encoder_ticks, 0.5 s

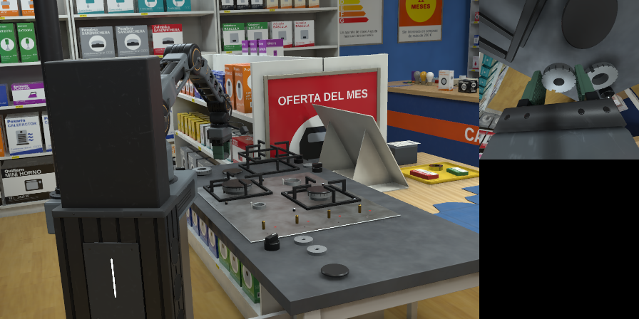R joints 9 58 69 0 54 92, 630 -94 59, 0 0 -100, -98 20 0, 51. Torso joints 574. Base. Camera -1248 -454 470, 96 15 -22, 14 -99 -5
2154,2702,2828,2047,2660,3097,51,574,0,0,2048

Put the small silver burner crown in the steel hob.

2244,2483,3180,2046,2530,2838,39,574,0,0,2048
